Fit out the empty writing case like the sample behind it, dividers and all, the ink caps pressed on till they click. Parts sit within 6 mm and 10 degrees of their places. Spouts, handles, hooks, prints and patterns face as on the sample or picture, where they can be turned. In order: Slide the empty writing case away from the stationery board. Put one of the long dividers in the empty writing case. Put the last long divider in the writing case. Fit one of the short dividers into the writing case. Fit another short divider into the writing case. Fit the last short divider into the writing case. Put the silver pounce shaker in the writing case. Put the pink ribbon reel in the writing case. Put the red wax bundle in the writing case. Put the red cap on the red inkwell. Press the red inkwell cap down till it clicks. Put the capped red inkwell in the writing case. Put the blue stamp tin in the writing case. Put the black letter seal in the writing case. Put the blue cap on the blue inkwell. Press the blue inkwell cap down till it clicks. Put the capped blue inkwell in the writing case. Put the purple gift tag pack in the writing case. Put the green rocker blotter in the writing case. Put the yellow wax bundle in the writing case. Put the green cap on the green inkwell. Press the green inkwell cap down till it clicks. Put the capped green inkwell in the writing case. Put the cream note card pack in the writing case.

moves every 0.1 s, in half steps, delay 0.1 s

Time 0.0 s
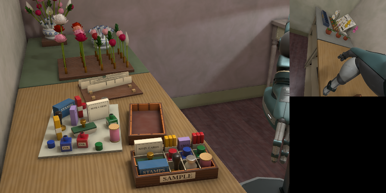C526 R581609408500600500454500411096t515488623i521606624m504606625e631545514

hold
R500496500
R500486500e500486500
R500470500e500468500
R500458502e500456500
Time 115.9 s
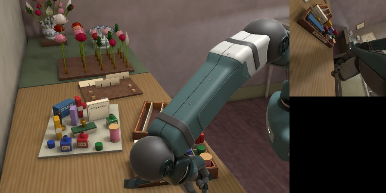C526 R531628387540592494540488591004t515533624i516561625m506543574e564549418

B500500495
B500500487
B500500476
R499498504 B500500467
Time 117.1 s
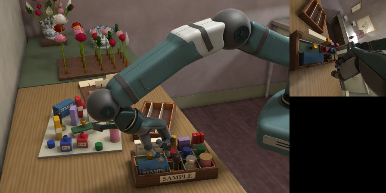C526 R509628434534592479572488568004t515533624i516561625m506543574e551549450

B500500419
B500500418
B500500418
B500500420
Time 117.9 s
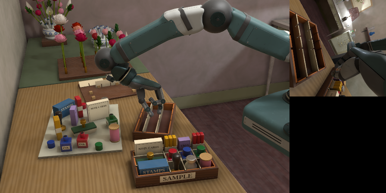C526 R509628493521591466595488528004t515533624i516561625m506543574e553549488

B500500446
R500500498 B500500454
B500500463
B500500471
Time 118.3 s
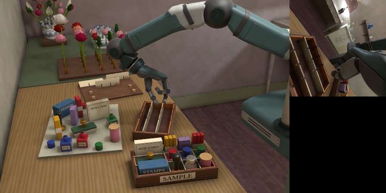C526 R514628511516592463598488515004t515533624i516561625m506543574e558549500

R500498498 B500500480
B500500490
R499500496
hold
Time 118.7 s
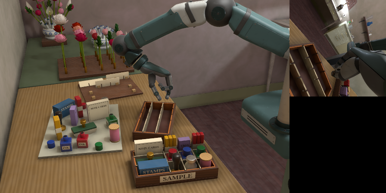C526 R516628515515592463599488511004t515533624i516561625m506543574e559549502

hold
hold
B501500500
B507500500
B517500500
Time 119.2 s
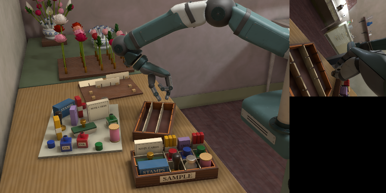C526 R516628515515592463599488511004t515533624i516561625m506543574e559549503

B529500501
B540500502
B550500502
B557500502
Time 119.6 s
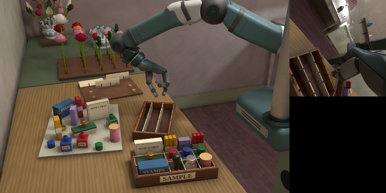C526 R512628528515592463599488511004t515533624i516561625m506543574e554549518

B562500503
B565500503
B566500503
B565500503
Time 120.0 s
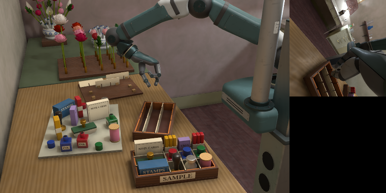C526 R505628553515592463599488512004t515533624i516561625m506543574e547549545

B562500503
B557500502
B549500502
B540500502
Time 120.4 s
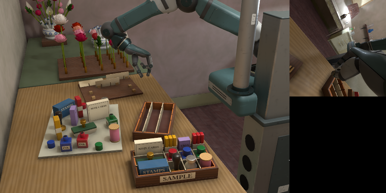C526 R498628578516592463598488513004t515533624i516561625m506543574e540549568

B529500501
B518500501
hold
hold
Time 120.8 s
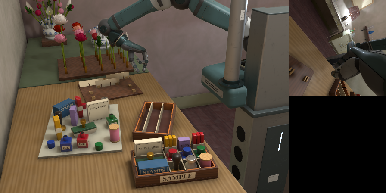C526 R495628588516592463598488513004t515533624i516561625m506543574e538549576

hold
hold
hold
hold
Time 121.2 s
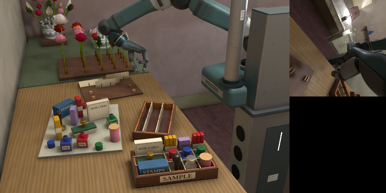C526 R495628588516592463598488513004t515533624i516561625m506543574e538549576

R498500502500498502500t500498500i499502500
R484502510494492513500
R469506520488486525500
R462508523488482528500i500501500
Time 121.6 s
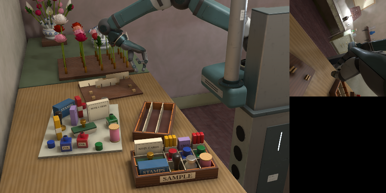C526 R492629589511591461598495517006t515532624i515562625m506543574e538549577

R462508523487480530500
R462508523489478531500
R460506524491478531500
R460508524492478529500
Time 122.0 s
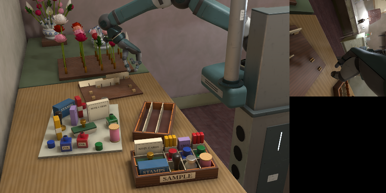C526 R483630594498588453593519531006t515532624i516562625m506544574e539549579

R460508522494476529500
R460508522496476530500
R460508522496474528500
R460508522498474528500
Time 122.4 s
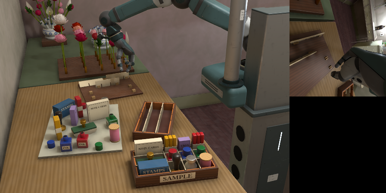C526 R474632599488584448580539546006t515532624i516562625m506544574e539550581

R458508522500474528500
R459506520500474528500
R458508522502472527500
R460508522502472527500
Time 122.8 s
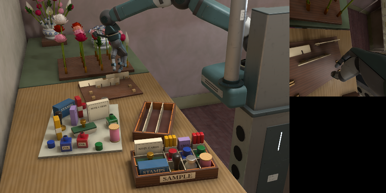C526 R465634603483581444560554560006t515532624i516562625m506544574e539551582

R460508522504472525500
R460506522506472525500
R459508520506472525500
R459506520509470524500
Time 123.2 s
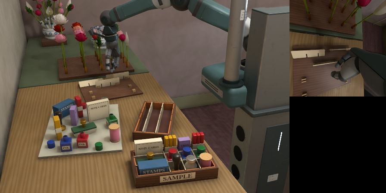C526 R456635608481580443535560572006t515532624i516562625m506544574e539552583

R461506520511470524500
R461506520511472522500
R461506520513472522500
R459508520513472522500
